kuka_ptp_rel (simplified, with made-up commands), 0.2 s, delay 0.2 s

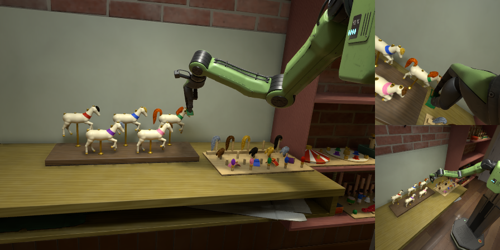R joints 15 43 96 -96 63, 481 -527 216, -2 -16 -99, 34 -93 14, 6, tips 15 29 125, 16 55 126, 6 45 63, -11 42 56. Torso joints 811. Base. Camera 346 519 412, 13 -96 -25, -99 -15 7

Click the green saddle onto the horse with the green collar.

PTP_REL {A1 6.98, A2 -0.97, A3 -8.13, A4 2.19, A5 -3.47}
GRIP(0.0)
